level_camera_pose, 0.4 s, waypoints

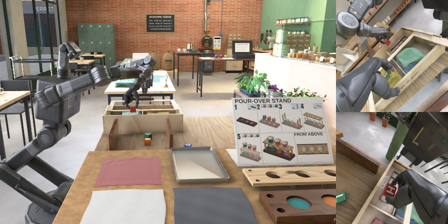R -215 430 1735, 17 97 -18, -98 15 -13, 17, tips 16 25 124, 16 70 125, 6 45 63, -10 43 56, -22 42 50. L -157 389 2020, 0 100 0, 12 0 99, 50, tips 15 -14 124, 23 -79 125, 6 -79 125, -10 -40 66, -21 -39 60. Base. Camera 1391, 0 26 97, 100 0 0
R446607684517597482402515487017t500500500i500500500m500500500r500500500l500500500 L461597755500600500512500599050t500500500i500500500m500500500r500500500l500500500 B500500500

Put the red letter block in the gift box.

R447619689515597480401515496002t502521494i503478493m500499501 L461598755500600500512500599050r500500499
